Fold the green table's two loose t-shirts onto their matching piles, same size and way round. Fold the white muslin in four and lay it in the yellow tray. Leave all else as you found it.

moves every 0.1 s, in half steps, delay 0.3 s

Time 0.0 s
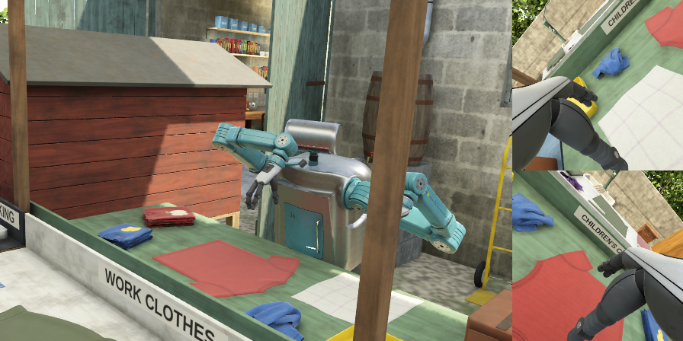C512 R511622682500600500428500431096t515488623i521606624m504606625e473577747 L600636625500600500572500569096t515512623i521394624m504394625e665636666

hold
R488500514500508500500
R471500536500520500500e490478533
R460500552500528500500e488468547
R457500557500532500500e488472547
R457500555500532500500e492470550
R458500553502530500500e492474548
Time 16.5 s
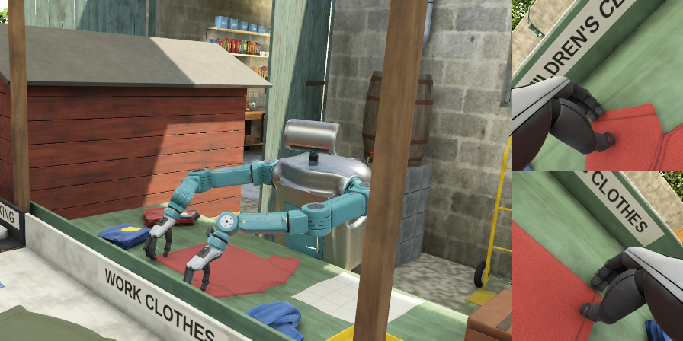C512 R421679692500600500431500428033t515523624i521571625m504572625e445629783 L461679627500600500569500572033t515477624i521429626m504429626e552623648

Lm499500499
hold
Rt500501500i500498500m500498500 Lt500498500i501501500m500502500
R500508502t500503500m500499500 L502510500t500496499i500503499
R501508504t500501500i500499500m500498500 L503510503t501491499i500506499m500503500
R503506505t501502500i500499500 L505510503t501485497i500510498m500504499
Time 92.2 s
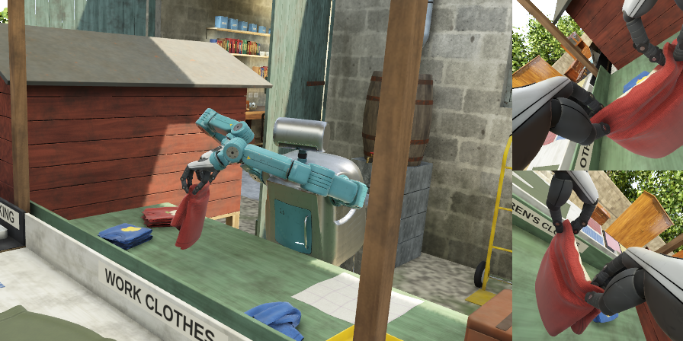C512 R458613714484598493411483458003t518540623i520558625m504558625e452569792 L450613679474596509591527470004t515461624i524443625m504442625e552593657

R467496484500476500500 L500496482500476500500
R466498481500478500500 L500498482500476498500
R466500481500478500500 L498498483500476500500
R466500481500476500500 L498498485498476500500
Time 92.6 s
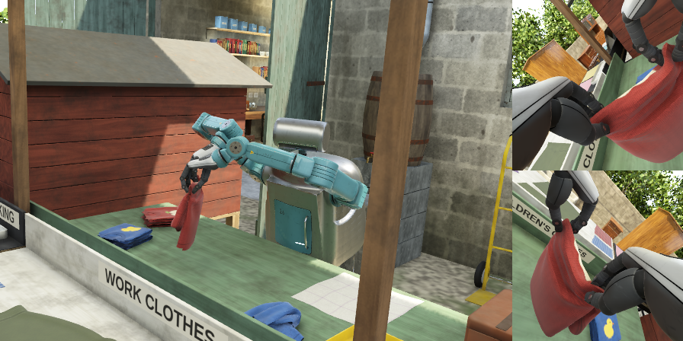C512 R450611711486599490420483443003t518541623i520558625m504558625e448574797 L449612675474596504595527487004t515461624i524443625m504442625e554588657

R466502481500476500500e488516514 L498500485498476500500
R464502481498476500500 L498500485500476500500
R464500479498476500500 L497500487500476500500
R463502476500476500500 L497500487500476500500e494478517
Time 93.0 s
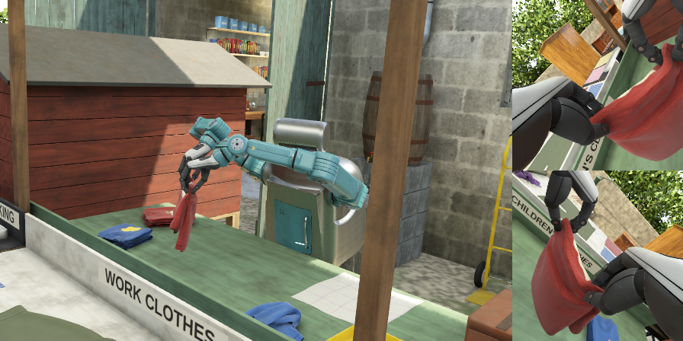C512 R443611707488599488431483430002t518541623i520558625m504558625e445579799 L449611672474597499596526504004t514461623i524443625m504442626e555584659

R465502477500476500500 L497500487500476500500e495476519
R467500475500476500500 L497498489500476500500
R469500476500476500500 L496500491500476500500
R469502476500474500500 L496500491500474500500
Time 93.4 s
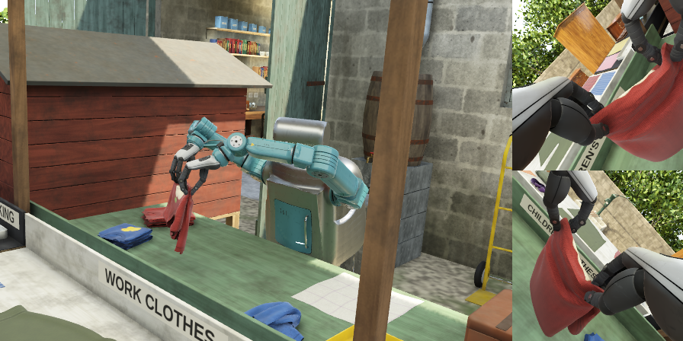C512 R435611702490599486445483418002t519541623i520558625m504558625e442583800 L448611669475597494594526522004t514461623i524444625m504442626e555580662

R469500474498474500500 L496500493500474500500
R469500474498476500500 L495498495498476500500
R469502474500476500500 L495500495498476500500
R469502474500474500500 L495500495500474500500i496516493
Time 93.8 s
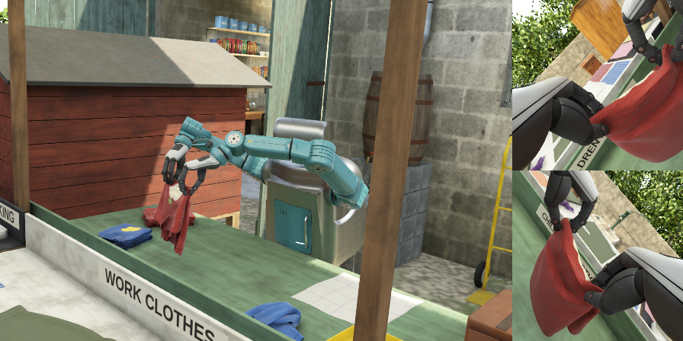C512 R429611697493599484461483409002t519541623i520558625m504557624e441587798 L447611666476597490588526539004t513461623i524444625m504442626e553576666

R471500474500474500500 L497500495500474500500m501511495
R473500475500478500500t499521490 L497500497500478500500
R483500485500486502500 L499500498500486500500i499517493
hold
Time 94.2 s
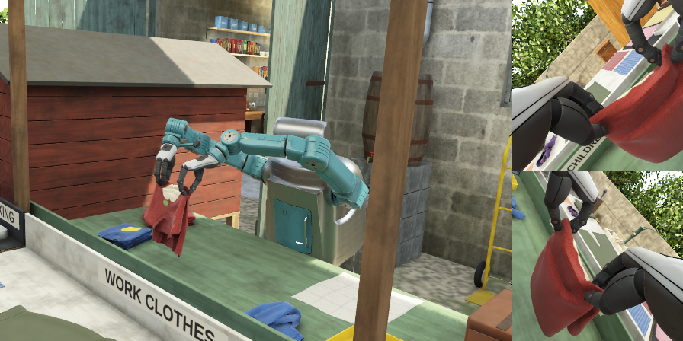C512 R422611692497598483479483404002t519541623i520558625m504557624e440591791 L446611665478597485579526555004t512461623i522444625m504441626e549574671

hold
hold
hold
hold
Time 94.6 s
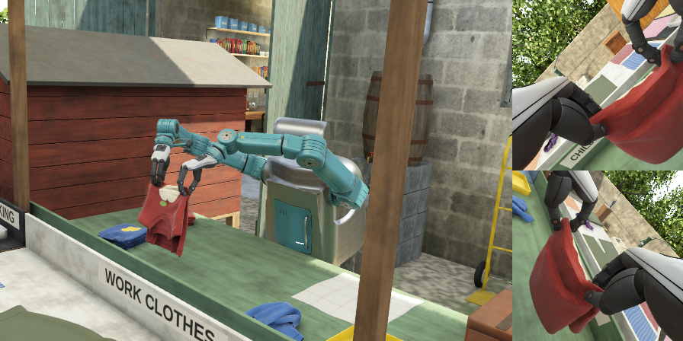C512 R420611689498598483487482402002t519541623i520558625m504557624e440593786 L446611665480597484574526562004t512461623i520444625m504442626e547574674

R500500500
hold
hold
hold
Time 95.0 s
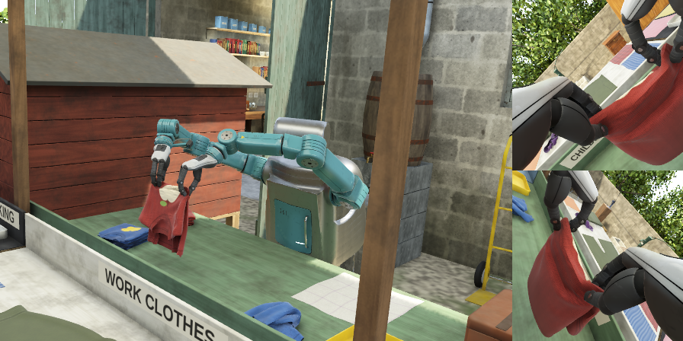C512 R420611689497598483487482402002t519541623i520558625m504557624e440593786 L446611665480597483575526561004t512461623i520444625m504442626e547574674

hold
hold
hold
hold
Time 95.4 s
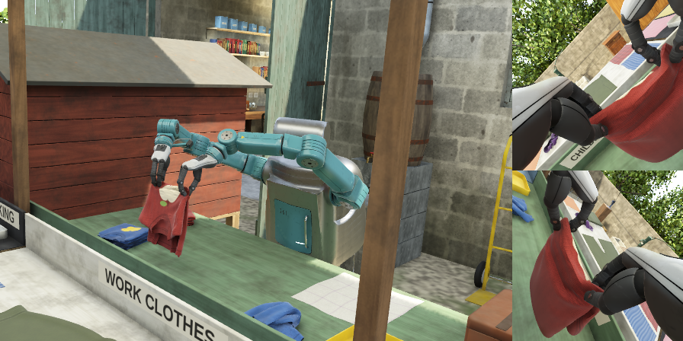C512 R420611689497598483487482402002t519541623i520558625m504557624e440593786 L446611665480597483575526561004t512461623i520444625m504442626e547574674

hold
hold
hold
hold
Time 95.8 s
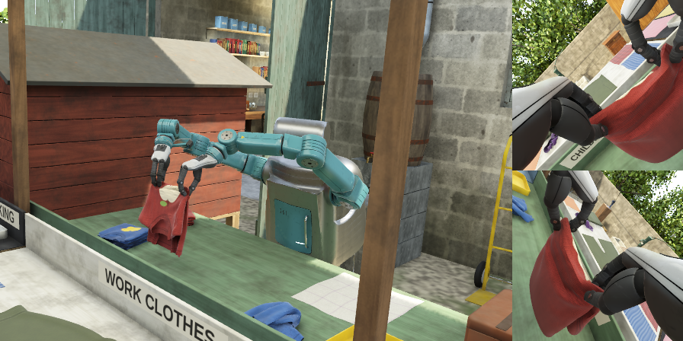C512 R420611689497598483487482402002t519541623i520558625m504557624e440593786 L446611665480597483575526561004t512461623i520444625m504442626e547574674

hold
hold
hold
hold
hold
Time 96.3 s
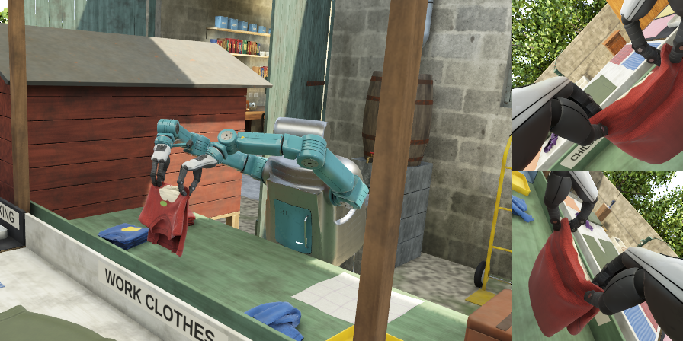C512 R420611689497598483487482402002t519541623i520558625m504557624e440593786 L446611665480597483575526561004t512461623i520444625m504442626e547574674

hold
B497495493
B493484481
B488471467
B483460454
B479453445
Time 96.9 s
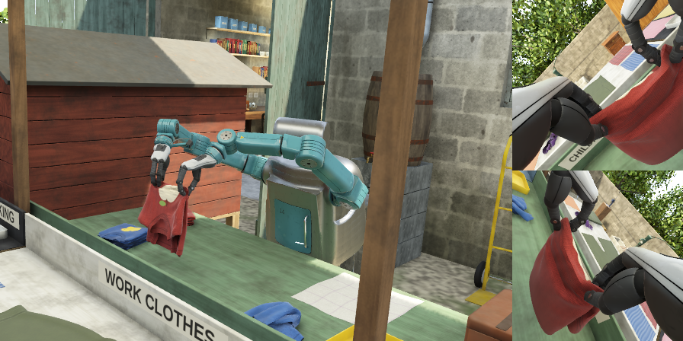C512 R418611692497599483486483403002t519541623i520558625m504557624e440593787 L444612667479597484575526560004t512461623i520444625m504442626e546574675

B476448439
B475446435
B475446435
B476449440
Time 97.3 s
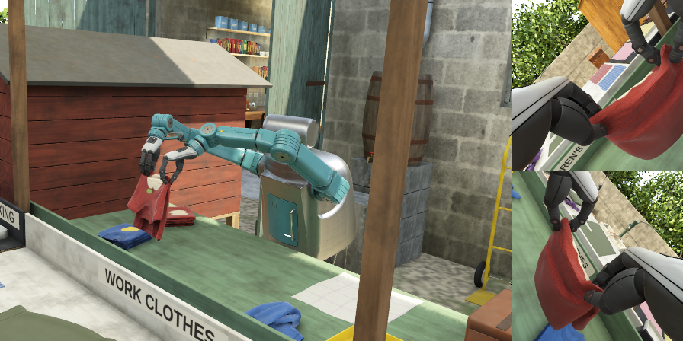C512 R400611736495598483471482406002t519541623i520558625m504557624e436593822 L422612708477597487584526548004t512461623i520444625m504442626e527574696

Ri500482493 B479455447
B484464457
B489474469
Rm500492497 B494486483
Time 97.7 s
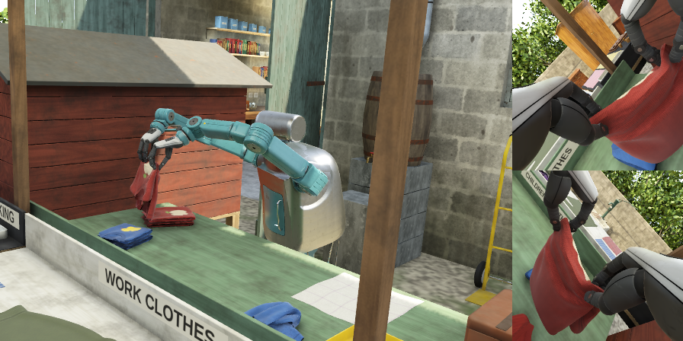C512 R388611795492598484454482413002t519541623i520558625m504557624e440593873 L404612763476597491591526531004t513462623i520444625m504442626e504574732

hold
hold
Rt499522490
hold
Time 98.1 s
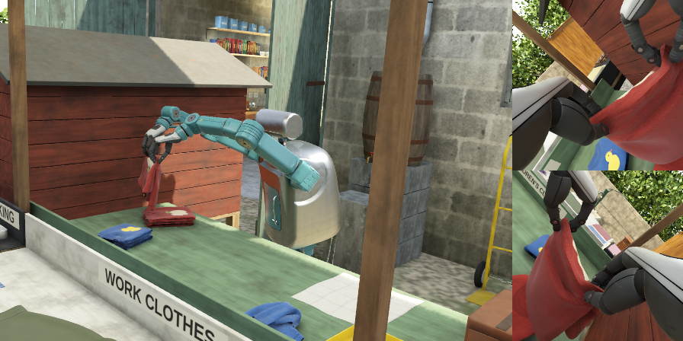C512 R386611821490598485447482417002t519541623i521558625m504558625e446593899 L400611788475597493594526524004t513462623i520444625m504442626e495574752

Rm500491496
hold
Ri499482493
Rm501492496
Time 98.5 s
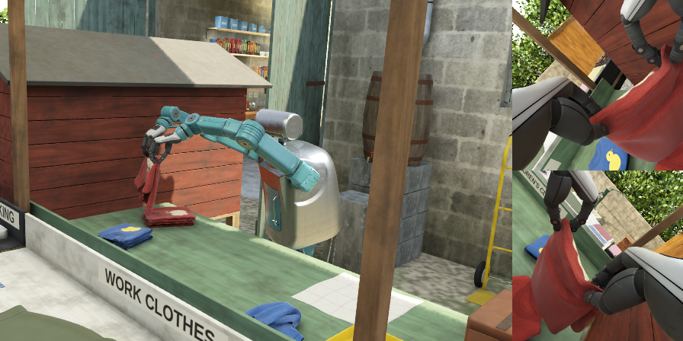C512 R386611819490598485447482417002t519541623i521558625m504557625e446593898 L400611786475597494594526524004t513462623i520444625m504442626e495574751

hold
Ri498482492
R500500500t499523489 L500500500
hold
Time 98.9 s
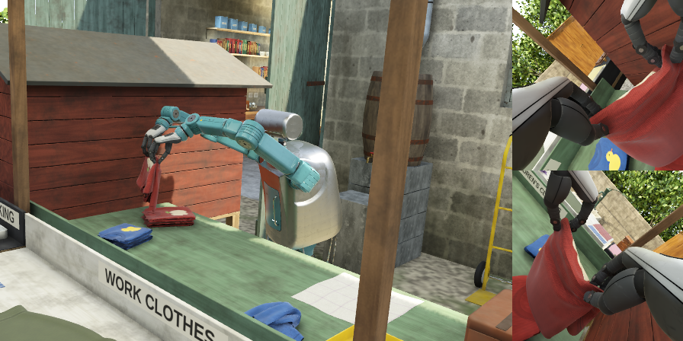C512 R386611819490598485447482417002t519540623i522557625m504557625e446593898 L400611786475597494594526524004t513462623i520444625m504442626e495574752

hold
hold
hold
hold
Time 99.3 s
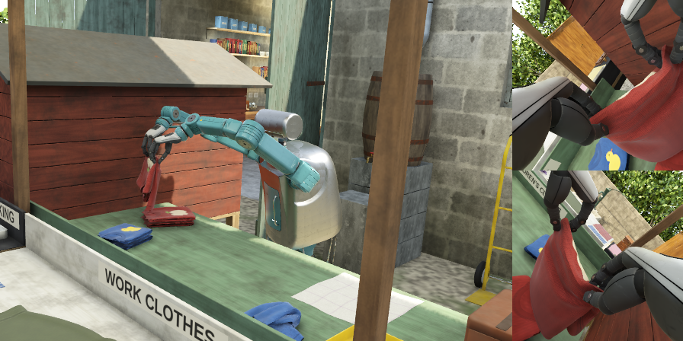C512 R386611819490598485447482417002t520540623i523557625m504557625e446593898 L400611786475597494594526524004t513462623i520444625m504442626e495574752

hold
hold
hold
hold
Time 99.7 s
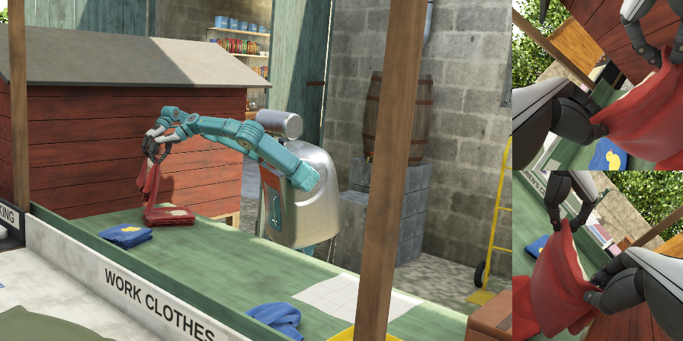C512 R386611819490598485447482417002t520540623i523557625m504557625e446593898 L400611786475597494594526524004t513462623i520444625m504442626e495574752

hold
hold
hold
hold
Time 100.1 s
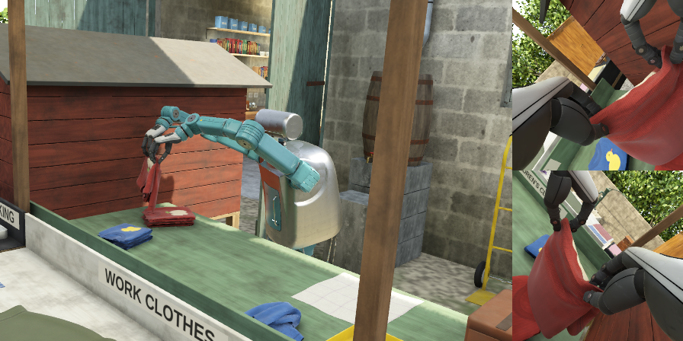C512 R386611819490598485447482417002t520540623i523557625m504557625e446593898 L400611786475597494594526524004t513462623i520444625m504442626e495574752

hold
hold
hold
hold
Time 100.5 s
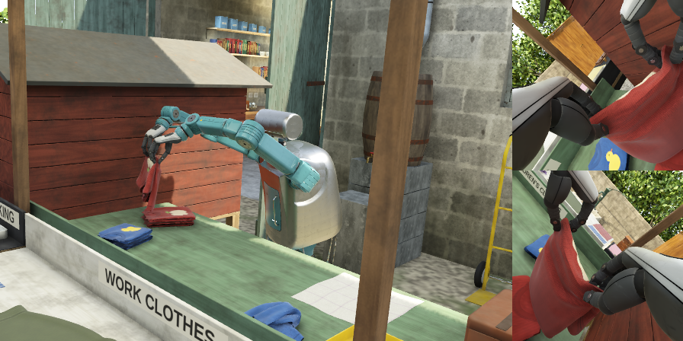C512 R386611819490598485447482417002t520540623i523557625m504557625e446593898 L400611786475597494594526524004t513462623i520444625m504442626e495574752

hold
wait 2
R486502490 L486502488
R472504481 L472502479
R469508476 L467506475
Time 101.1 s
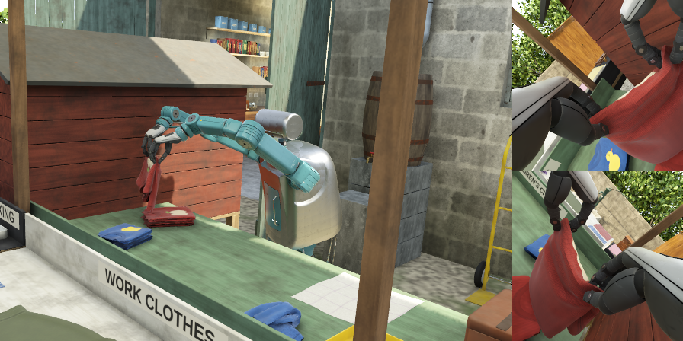C512 R386611819490598485447482417002t520540623i523557625m504557625e446593898 L400611786475597494594526524004t513462623i520444625m504442626e495574752

R472506481 L471508476
R477508484500502500500 L478508480
R481510485 L482510483
R483512487 L485512486500502500500
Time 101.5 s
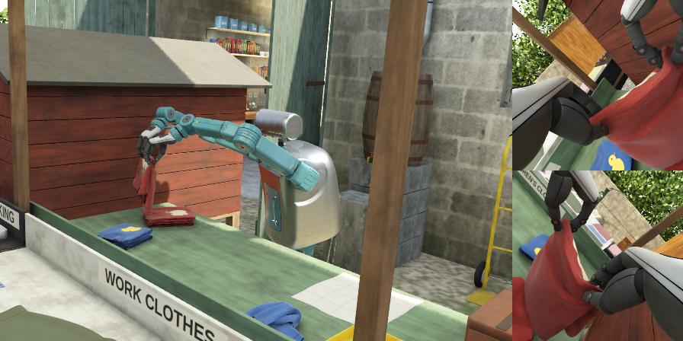C512 R381612815491598485447483417002t520540623i523557625m504557625e445594892 L394612782475597494594526524004t513462623i520444625m504442626e493577752

R488514491 L488514489
R491514494 L492514492
R495516497 L495514495
R500518500 L500518498
